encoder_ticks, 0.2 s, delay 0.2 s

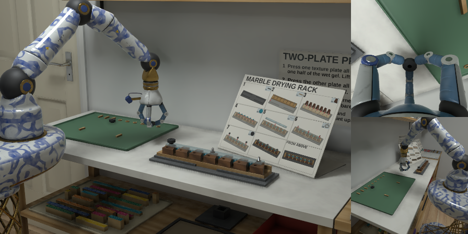R joints 6 44 -20 93 20 47 -61, 535 -176 66, 0 1 -100, 90 44 1, 25, tips 0 -20 132, 18 10 131, -18 10 132. Torso joints 533. Base. Camera -944 -1295 597, 80 54 -26, 56 -83 -1
2121,2544,1819,3105,2272,2585,1356,25,0,-20,132,18,10,131,-18,10,132,533,0,0,2048

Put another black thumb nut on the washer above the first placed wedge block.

2321,2548,1894,3049,2190,2616,975,10,0,-19,131,15,9,130,-15,9,130,533,0,0,2048
